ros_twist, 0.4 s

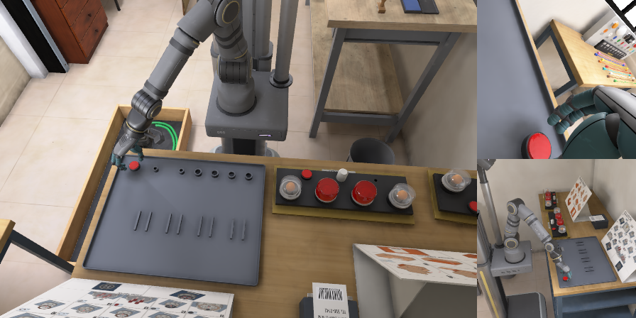R 379 -285 924, 0 0 -100, 57 -82 0, 41, tips 12 13 104, 20 66 105, 6 66 105. Base. Camera 871 110 1735, -55 -8 -83, -10 99 -3

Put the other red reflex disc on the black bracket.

twist: {linear: {x: -0.002, y: 0.000, z: -0.021}, angular: {x: 0.00, y: 0.00, z: 0.00}}
gripper: {position: 0.026}
thumb: {thumb_x: 0.000, thumb_y: 0.010, thumb_z: 0.000}
index: {index_x: 0.000, index_y: -0.014, index_z: 0.000}
middle: {middle_x: 0.000, middle_y: -0.014, middle_z: 0.000}
cmd_vel: {linear: {x: 0.000, y: 0.000}, angular: {z: 0.000}}
